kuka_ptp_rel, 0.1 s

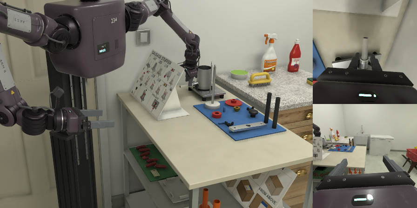R joints -14 118 -62 124 63 41 -113, 341 -281 336, 54 83 -14, 84 -53 12, 110. L joints 64 103 -118 73 -43 -3 119, 89 765 96, -23 33 -92, -74 55 38, 34. Torso joints 910. Base. Camera 1037 -1069 821, -50 78 -39, 84 54 0

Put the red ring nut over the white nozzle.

R: PTP_REL {A1 0.00, A2 0.00, A3 0.05, A4 0.00, A5 -0.05, A6 -0.03, A7 0.01}
L: PTP_REL {A1 -0.57, A2 2.33, A3 4.95, A4 3.34, A5 -3.58, A6 -1.58, A7 -4.99}
